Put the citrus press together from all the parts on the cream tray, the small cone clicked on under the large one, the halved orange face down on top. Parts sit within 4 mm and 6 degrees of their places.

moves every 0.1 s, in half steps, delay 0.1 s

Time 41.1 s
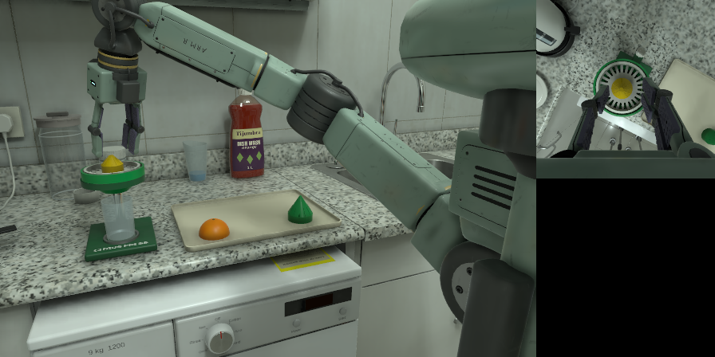C516 R430529422476595522567500574054e527513407

R597516528499504498500
R597522528499504498500
R595528525499504498500
R595534525499504498500e589530536
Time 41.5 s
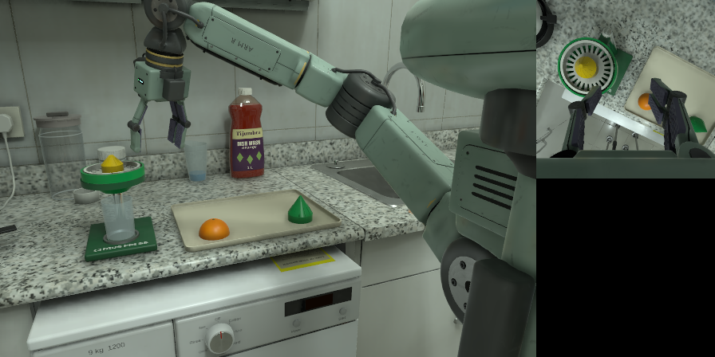C516 R450532428476594523569500572075e548516417

R596538526497504499500
R591540526
R591542526499502498500
R591542526498502496500
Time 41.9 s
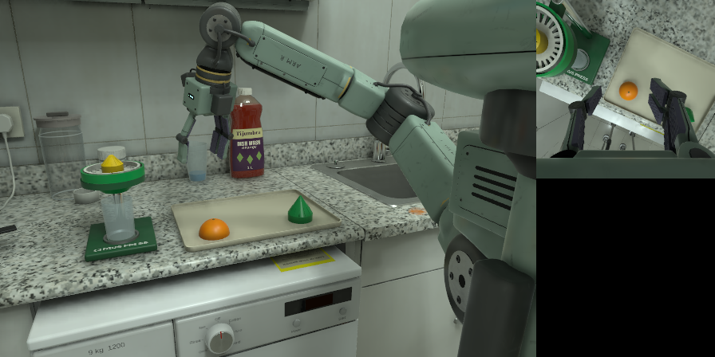C516 R471540433477595523571500571075e569523423

R590540524498504496500
R590542524e598518492
R590542524e601514484
R590540524497502499500
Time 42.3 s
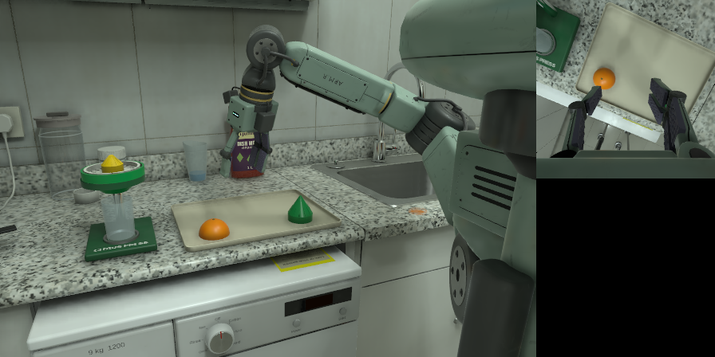C516 R491549439478595523572499569075e589528422

R590540524497504499500
R589540525
R583536523499502498500
R573532519
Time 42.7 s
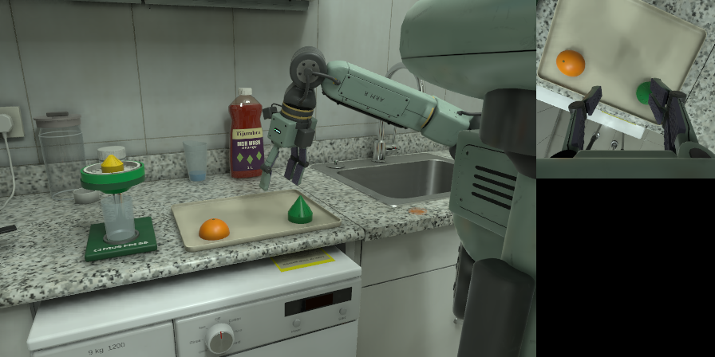C516 R510558444479595523574500568075e607537417

R551522514
R531514510500502500500
R515506504
hold
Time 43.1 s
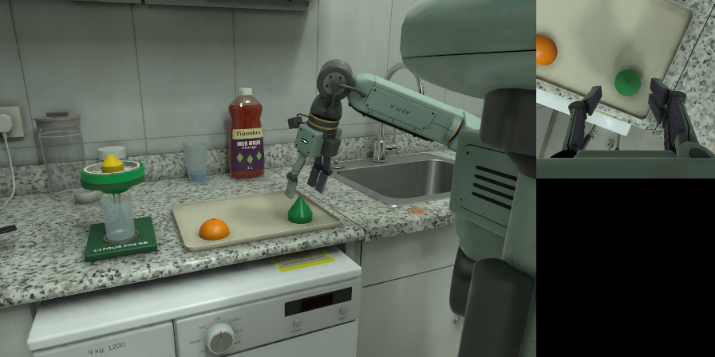C516 R520562447479595523574500567075e614540414

hold
hold
R496510502
R495520504
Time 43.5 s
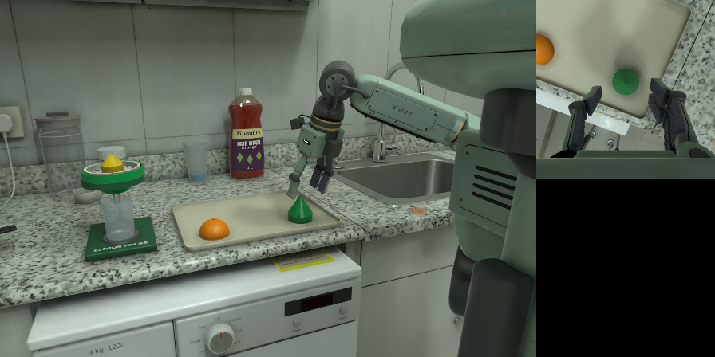C516 R521563447479595523574500567075e614541414

R493528508
R493536508
R491540509
R491538509e494526507
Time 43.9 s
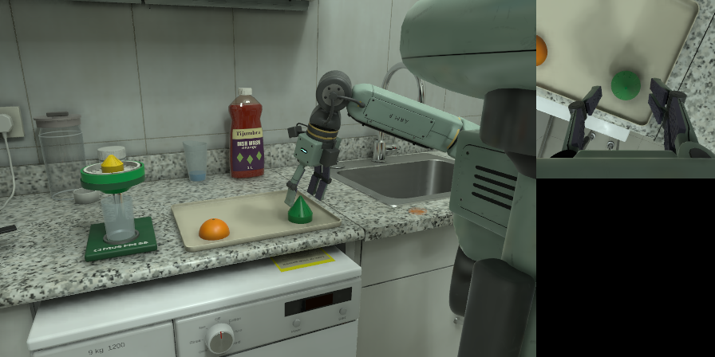C516 R519569448479595523574500567075e614544415

R493530508
R496524506
hold
R500502500
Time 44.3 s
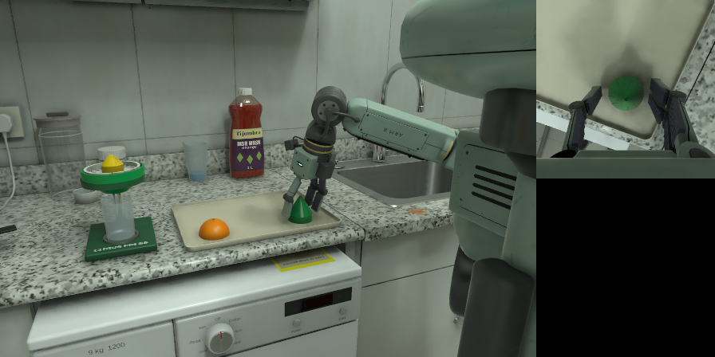C516 R518576450479595523574500567075e613548416

R500500500500500500460
R500500500500500500460
R500500500500500500460
R500500500500500500460
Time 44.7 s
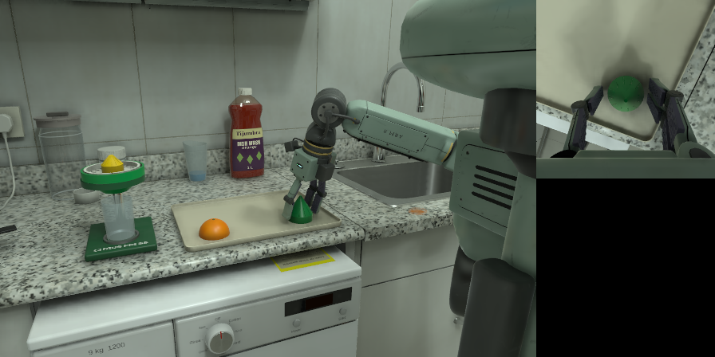C516 R518576450479595523574500567063e613548416

R500500500500500500460
R500500500500500500490
R500500500500500500490
R500500500500500500490
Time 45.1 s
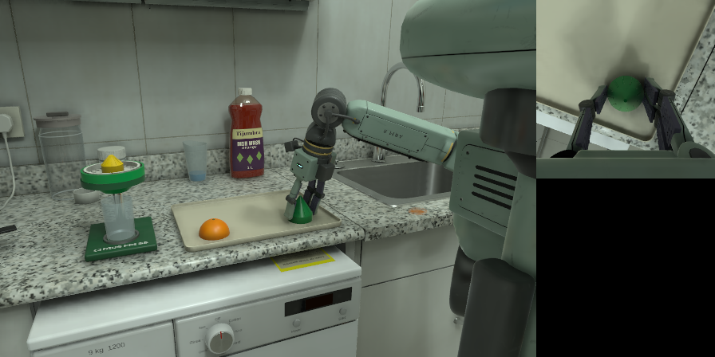C516 R518576450479595523574500567057e613548416

hold
hold
hold
hold
R500488500
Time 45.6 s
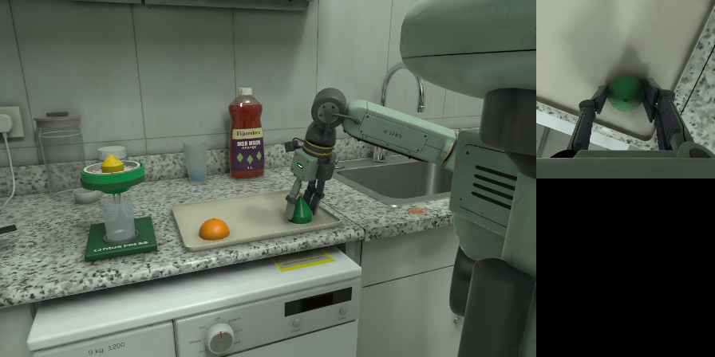C516 R518576450479595523574500567056e613548416

R497472499
R484452494
R467440491
R443438482
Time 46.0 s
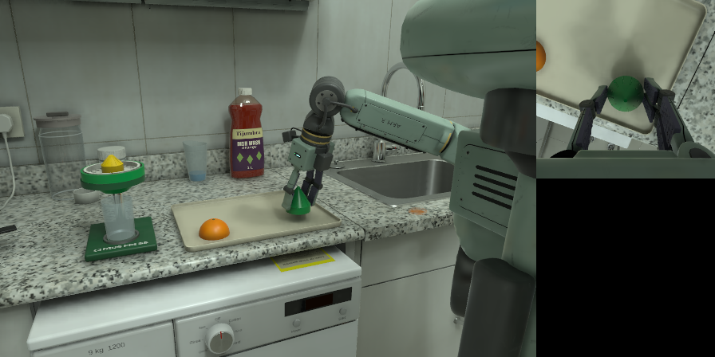C516 R514566449479595523574500567056e609541417

R423446476
R415450473
R413450474
R415452473
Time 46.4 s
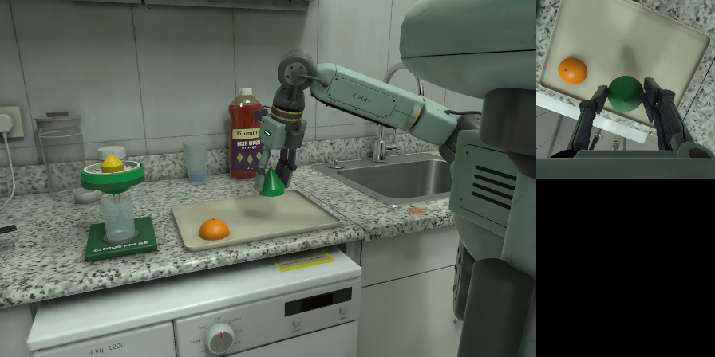C516 R497555443480595523574500567056e592530421

R412450472e413462507
R415450473e413464503
R415450473e412462496
R415452473e412462490
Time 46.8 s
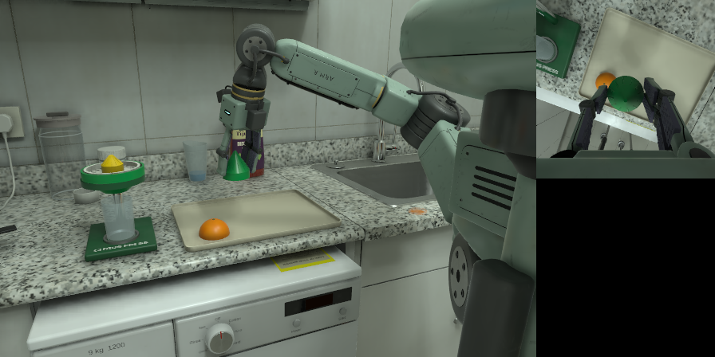C516 R478544438480595522574500567056e573522422

R413452474
R413452474
R412454472
R410460471
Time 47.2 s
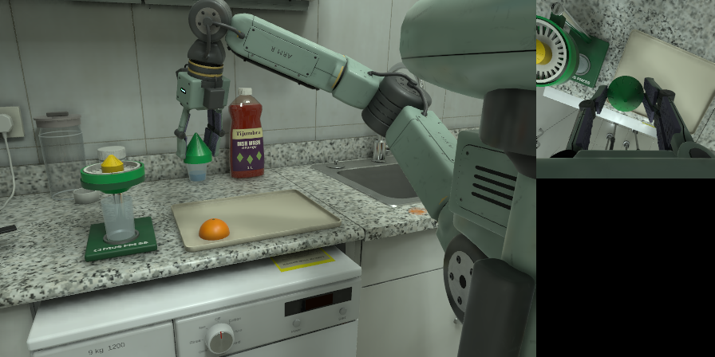C516 R459533432480595522574500567056e553514417

R407468470
R405476471
R405484471
R410492473
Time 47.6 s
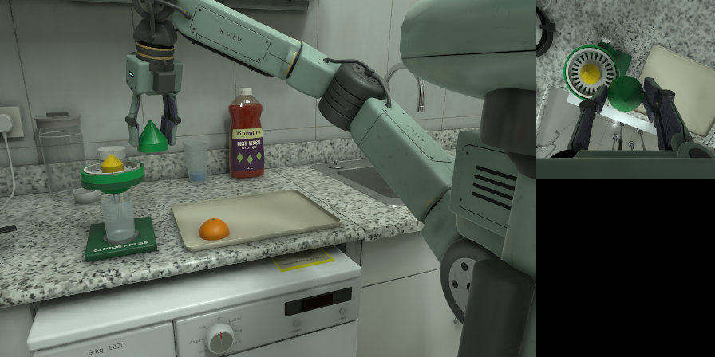C516 R438528425480595522574500567056e531510407

R418498476
R441500483
R465502490
R486502498
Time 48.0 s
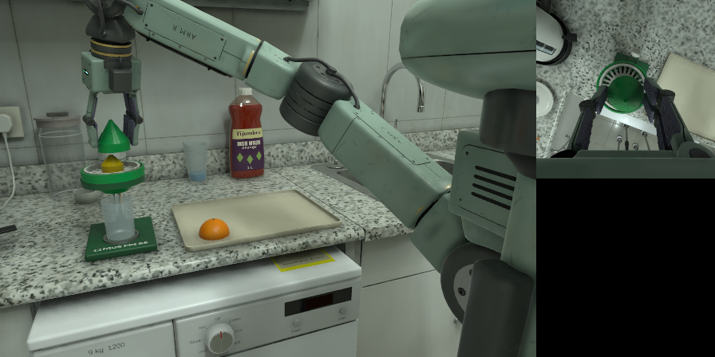C516 R425527421480595523575500567056e518510399

hold
hold
R500500500
hold
R500510500
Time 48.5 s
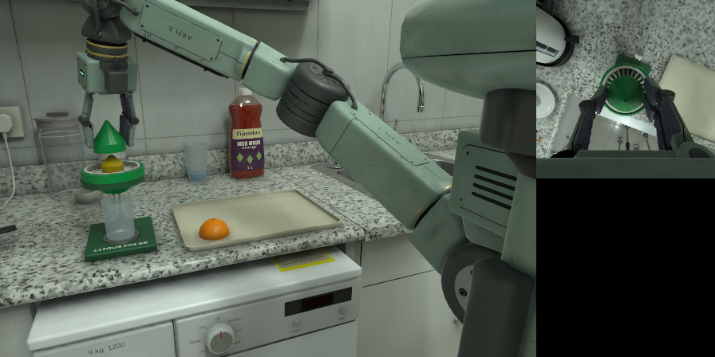C516 R425527421479595523574500567056e517510399

R500522500
R498532501
R499536503
R501532502
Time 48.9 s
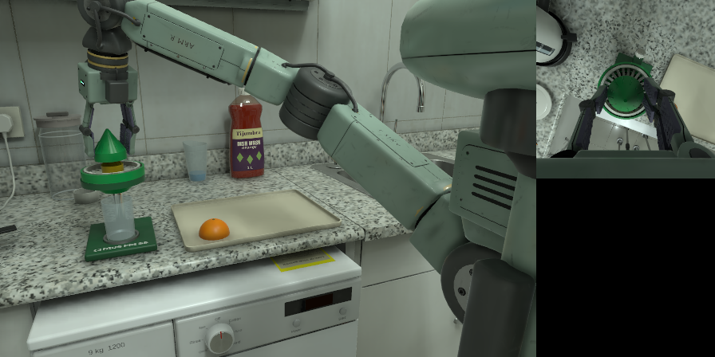C516 R424534421479595523574500567056e519513402

R500526500
R500524500
R498530501
R497532503
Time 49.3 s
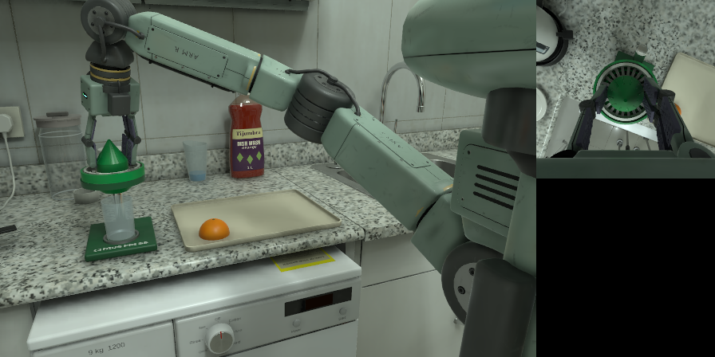C516 R425538421479595523574500567056e521515404

R495530504
R495532504
R495530504
R497522503
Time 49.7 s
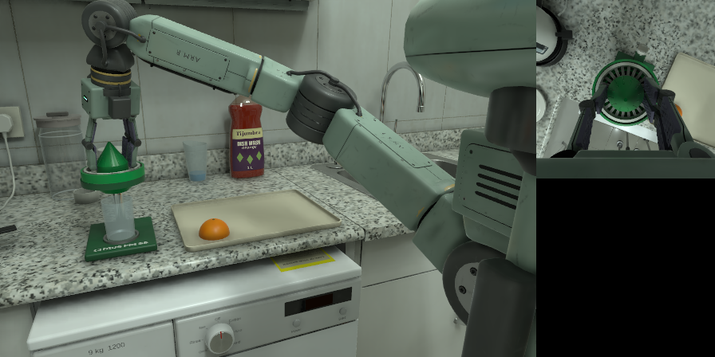C516 R425538421478595524575500567056e521515404

R499510503
R498500501
R498492501
R500490500
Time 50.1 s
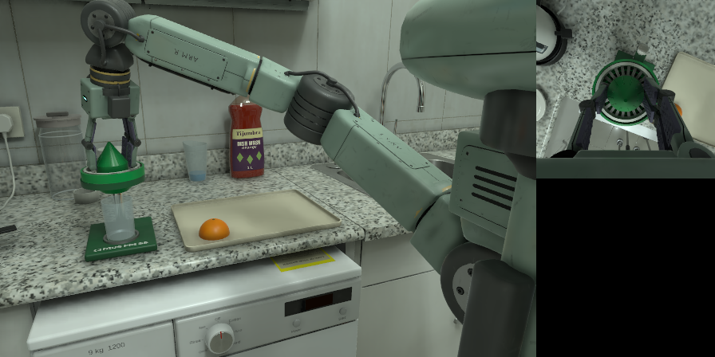C516 R424537421479595523574500567056e520514404

hold
hold
hold
R500502500
R500506500
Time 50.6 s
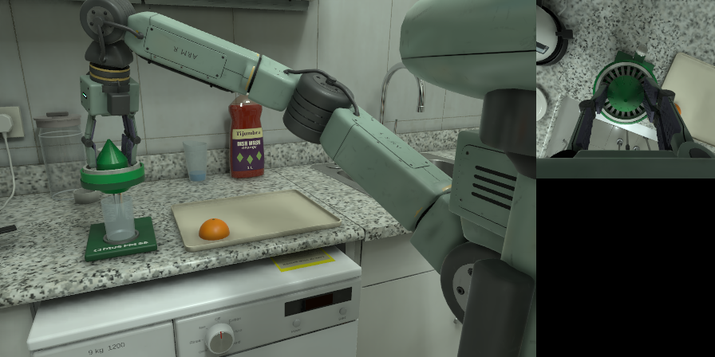C516 R425537421479595523574500567056e520514403

R500506500
R499506498500500500510
R499504498500500500506
hold
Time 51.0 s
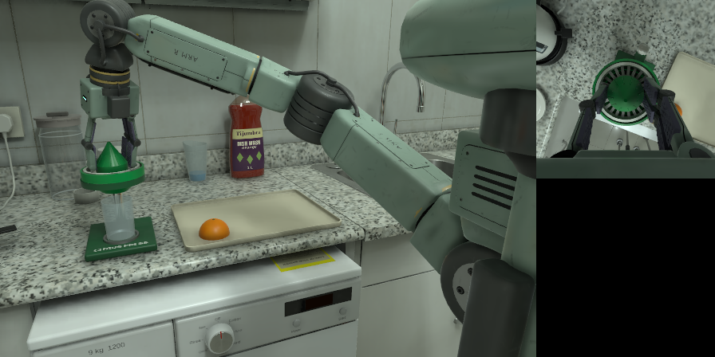C516 R424538421479595523574500567060e521515404

hold
R501498502
R502488499
R502472499
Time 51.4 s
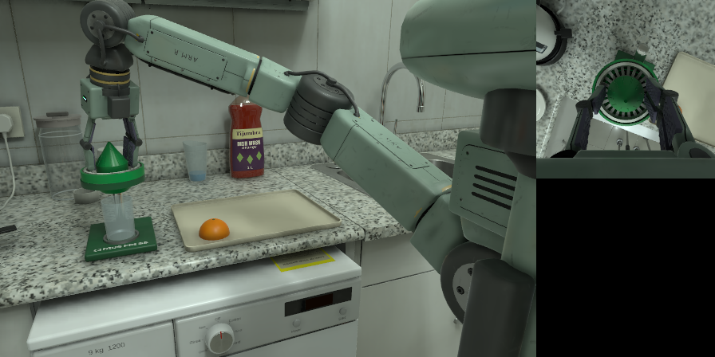C516 R425537421479595523574500567062e520514404

R504446500
R514432502500498500519
R547450507500496500500e534482511
R581482513502494499500e580496549
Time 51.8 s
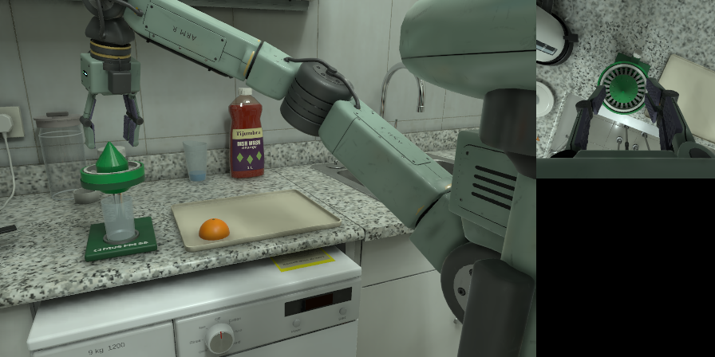C516 R429525421479595522573500568067e522509401

R600510520503492501500
R601530518501490502500
R588550514498490501500
R579566514499492498500
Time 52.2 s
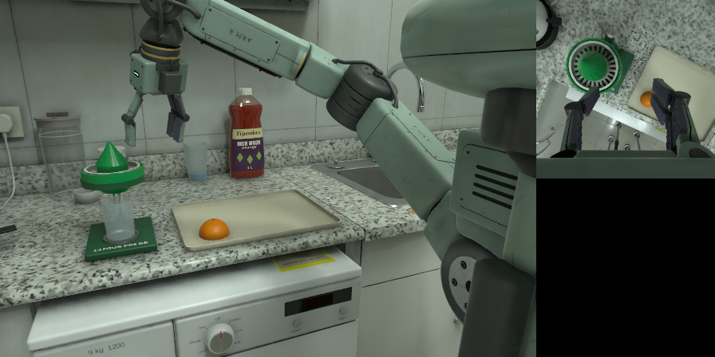C516 R449531425476594523569500573081e546513415

R567580511499492498500
R560590510500492500500
R554592508500492500500
R552588507499492498500
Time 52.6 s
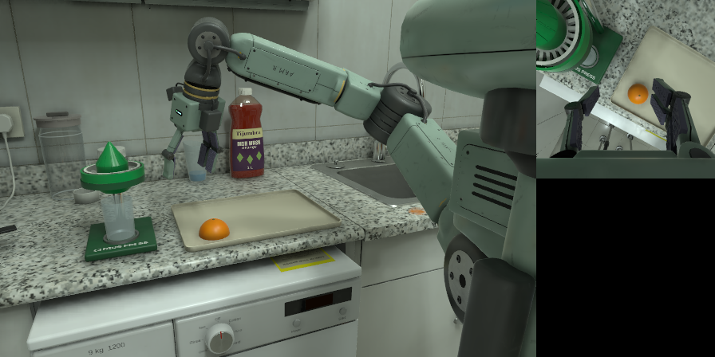C516 R463549427474594522564500577081e563523422

R547584507497492499500e558558520
R541574508498494501500e553554515
R531554505500496500500e535536508
R521534502
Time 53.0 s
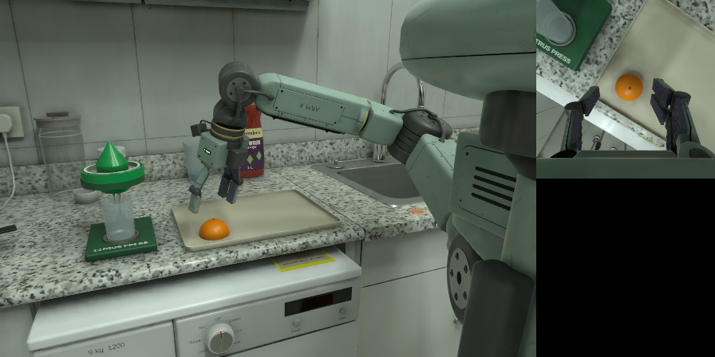C516 R472565429473594520561500580081e574533426

R509514500500498500500
hold
hold
hold
R496510502
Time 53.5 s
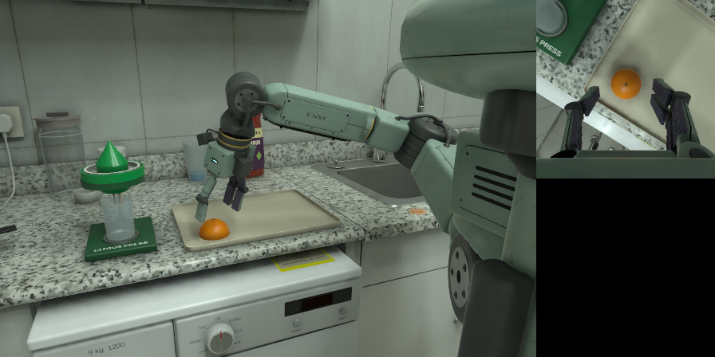C516 R473567429473594520560500580081e576535426

R494522505
R491534509
R489538509
R490534507
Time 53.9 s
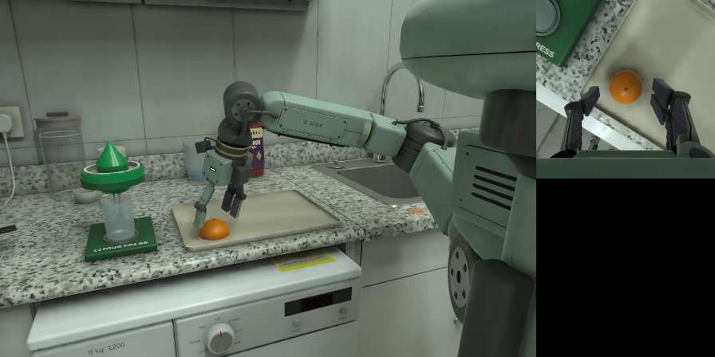C516 R471573430473594520560500580081e575537427

R494526505
R496512502
hold
hold
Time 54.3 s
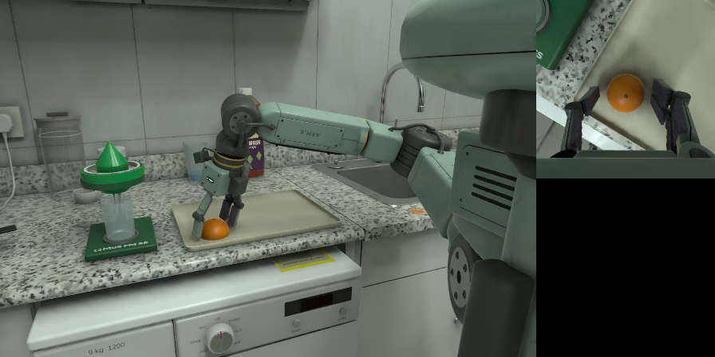C516 R470577431473594520560500580081e574539427

R500500500500500500475
hold
hold
hold
hold
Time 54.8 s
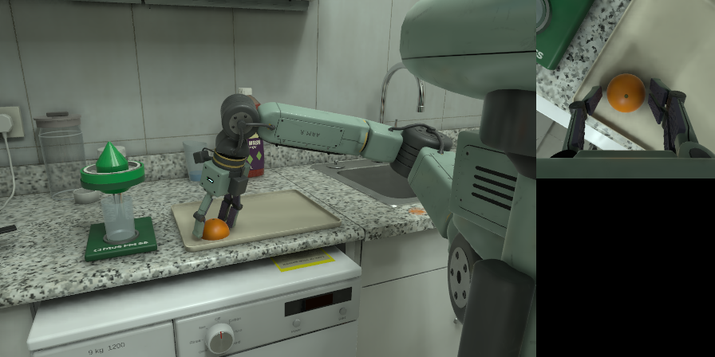C516 R470577431473594520560500580066e574539427

hold
hold
hold
hold
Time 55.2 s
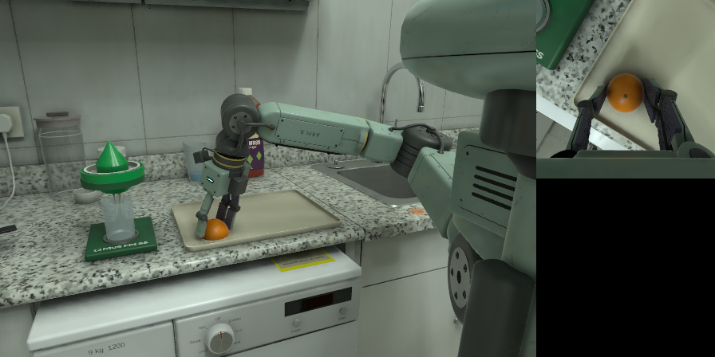C516 R470577431473594520560500580059e574539427

R500502500500500500497
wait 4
R500490500
R498474501
R493446499
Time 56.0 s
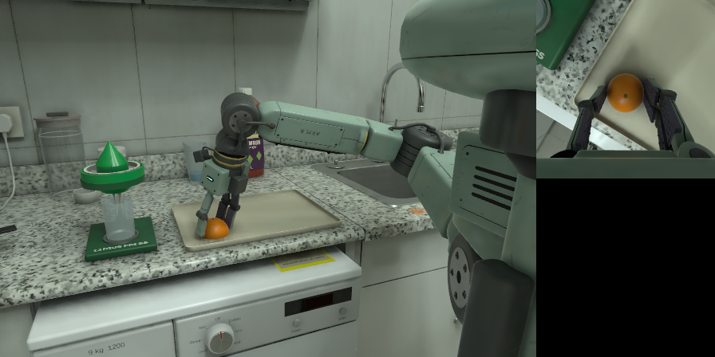C516 R470574431473594520560500580059e574538427

R486422498
R475410494
R465406492
R461406492
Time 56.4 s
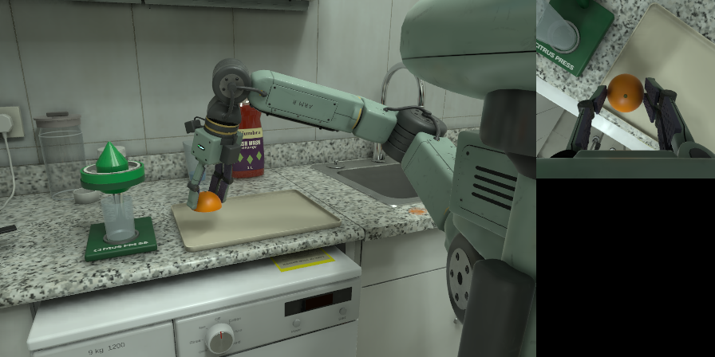C516 R465556430473594520560500580059e567528424

R458404491
R458404491
R454406490e434454471
R446418488e425460466
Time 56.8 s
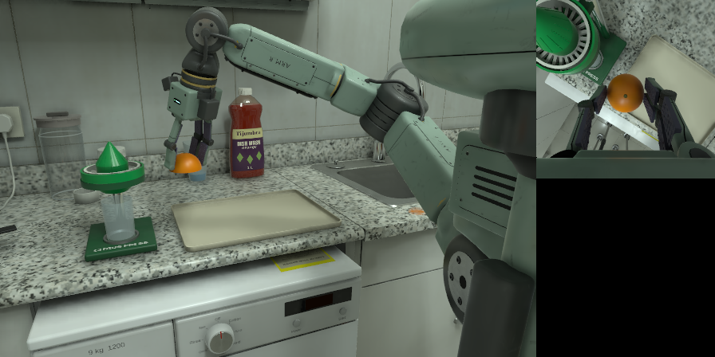C516 R456535428473594520560500580059e553516419

R432428485
R416442481
R409462480
R409482480
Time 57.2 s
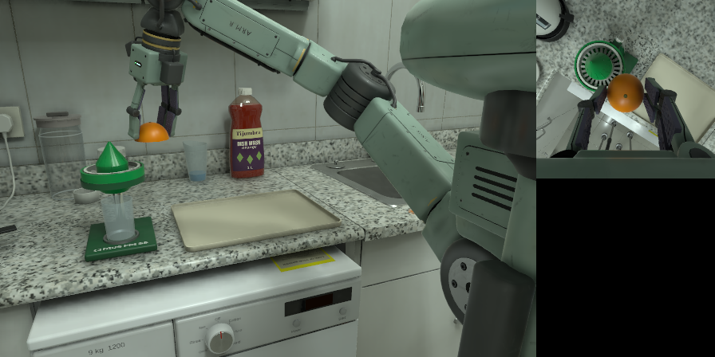C516 R439522424473594519560500580059e533509408

R416496481
R440500488
R464502494
R484502499
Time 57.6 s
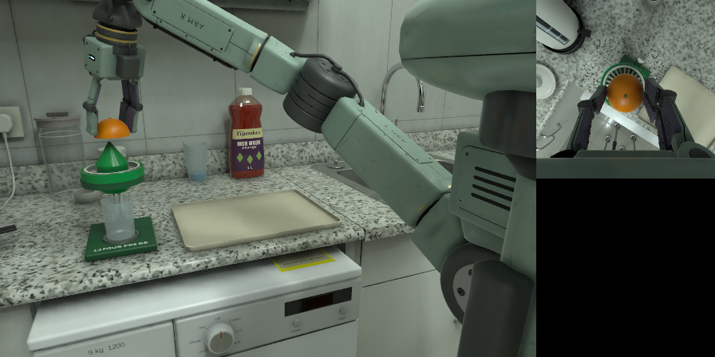C516 R425521421473594520560500580059e519509399

hold
hold
hold
R500510500
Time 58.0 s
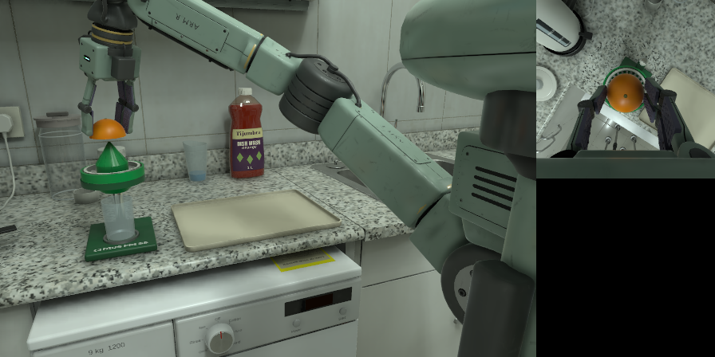C516 R425522421473594520560500580059e519509399

R500520500
R499528503
R499530503
R500524500
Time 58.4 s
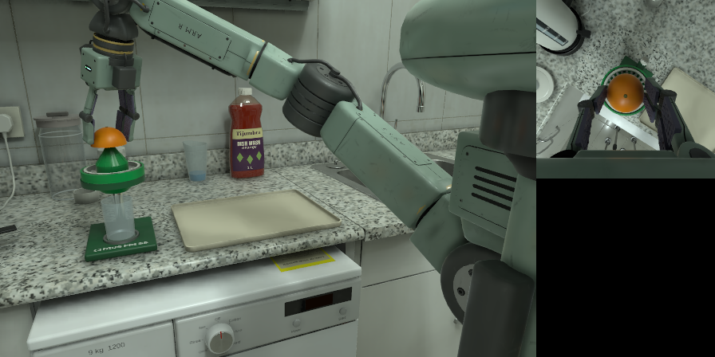C516 R424527421473594520560500580059e521511402

R502518499
R500508500
R500502500
hold
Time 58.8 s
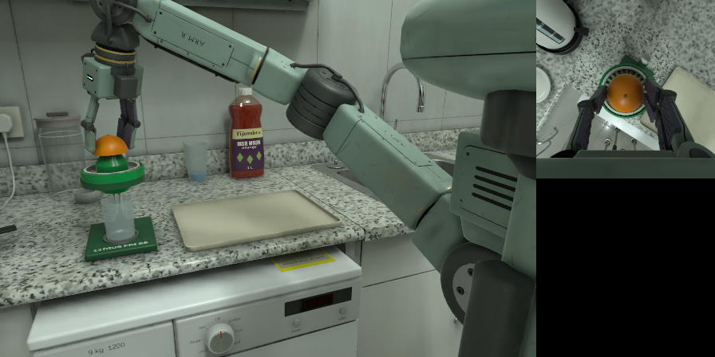C516 R425529421473594520560500580059e522512403

hold
R500504500499500498519
hold
R500502500500500500500
hold
R500498500
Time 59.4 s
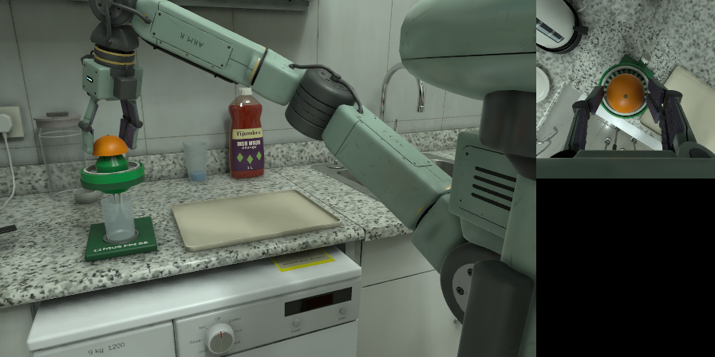C516 R425530421473594520560500580077e522513403

hold
R500496500500500500540
R503486497500500500540
R509470491500500500540
